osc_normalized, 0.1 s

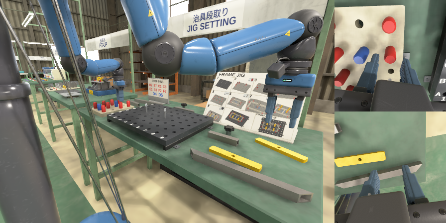R 397 -500 162, 0 0 -100, 0 -100 0, 42. L 419 383 88, 0 0 -100, -21 -98 0, 40. Base. Camera -103 -557 306, 69 66 -29, 69 -72 0

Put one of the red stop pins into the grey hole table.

[0.000, 0.000, 0.000, 0.000, 0.000, 0.000, 0.09, 0.000, 0.001, -0.068, -0.003, 0.004, 0.013, 0.15, 0.000, 0.000, 0.000]
